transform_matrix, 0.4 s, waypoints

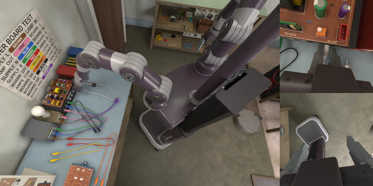R 190 -353 226, 0 0 -100, -35 -94 0, 94. L 491 528 49, 35 34 -87, 70 -71 0, 19. Base. Camera -104 428 872, 35 -27 -90, -56 -82 4
right matrix: 0.938 -0.348 -0.002 0.190 -0.348 -0.938 -0.004 -0.353 -0.001 0.004 -1.000 0.226; gripper: 0.094
left matrix: 0.619 0.702 0.353 0.491 0.611 -0.713 0.345 0.528 0.493 0.002 -0.870 0.049; gripper: 0.019
base: 0.000 0.000 0.000

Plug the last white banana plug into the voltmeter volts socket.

right matrix: 0.938 -0.348 -0.002 0.189 -0.348 -0.938 -0.003 -0.353 -0.001 0.003 -1.000 0.226
left matrix: 0.589 0.736 0.335 0.489 0.641 -0.677 0.360 0.497 0.492 0.003 -0.870 0.074; gripper: 0.022
